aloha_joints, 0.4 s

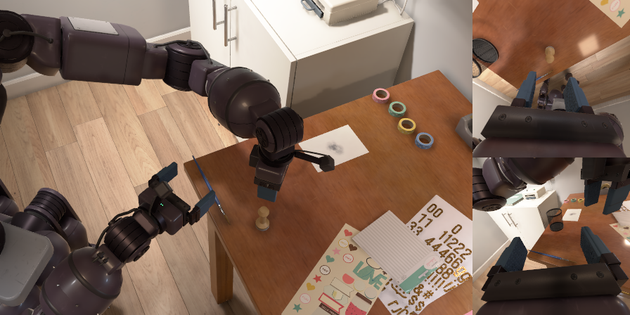R joints 51 11 -33 108 -133 37 -17, 602 165 184, 35 93 -7, 94 -35 -2, 94. L joints 79 48 -32 84 66 -111 41, 757 226 184, -2 0 -100, 0 -100 0, 50. Torso joints 139. Camera 893 -409 1135, -19 57 -80, 94 33 1
[1.378, 0.831, -0.559, 1.462, 1.154, -1.929, 0.707, 0.53, 0.889, 0.188, -0.583, 1.888, -2.317, 0.650, -0.300, 1.00, 0.139]

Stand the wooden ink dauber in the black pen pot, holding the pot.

[1.453, 0.900, -0.478, 1.619, 1.176, -2.002, 0.786, 0.53, 0.954, 0.152, -0.535, 2.004, -2.415, 0.754, -0.287, 1.00, 0.097]
